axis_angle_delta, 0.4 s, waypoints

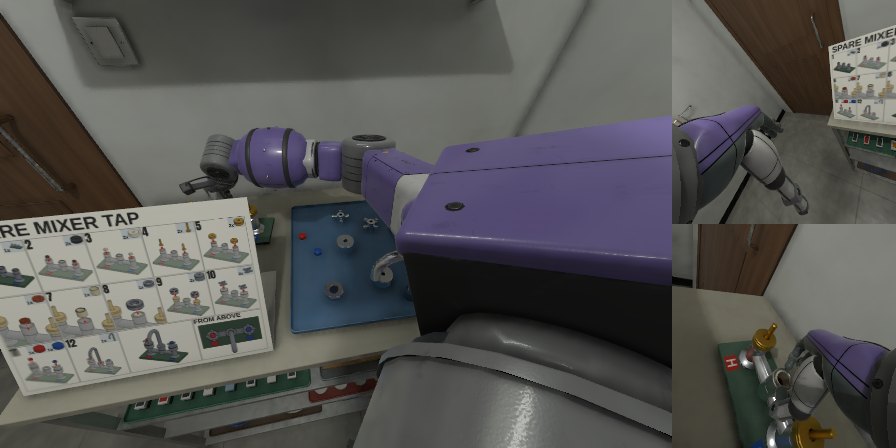R 639 -331 82, 0 0 -100, 96 -27 0, 18, tips 18 24 106, 18 69 108, 6 45 65, -11 42 57. L 401 291 319, 0 0 -100, -100 0 0, 96, tips 15 12 123, 21 -106 124, 4 -106 125, -13 -107 122. Base. Head -60 43. Camera 123 -72 483, 37 -64 -68, -86 -51 0

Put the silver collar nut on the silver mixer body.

right position: 0.0 0.0 0.3; gripper: 1.7; thumb: -0.1 0.1 0.0; index: -0.1 0.0 0.0; middle: 0.0 -0.1 0.6; ring: 0.1 -0.2 0.6
left position: 0.0 0.0 0.0
head: 0.1 0.0
